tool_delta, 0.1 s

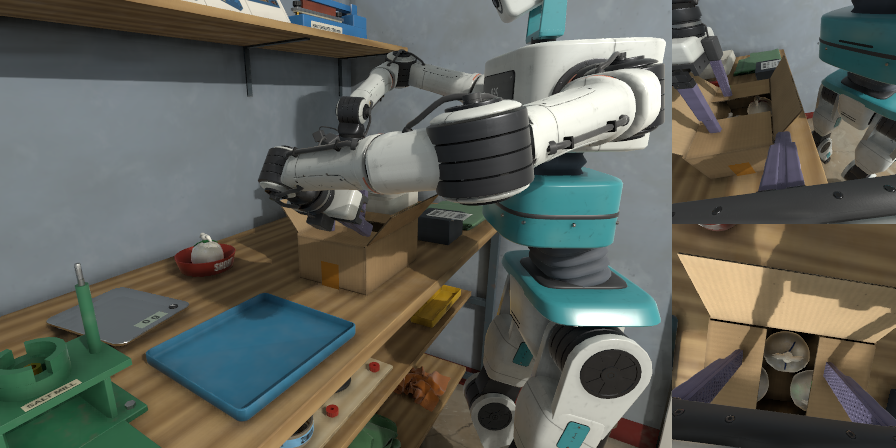R 17 273 987, -8 100 4, 57 1 82, 128. L 49 235 769, 49 55 67, 81 0 -59, 0. Base. Camera 400, -1 28 96, 100 3 0

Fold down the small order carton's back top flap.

R500502502499500500501 L512541509499500500500 B500500500
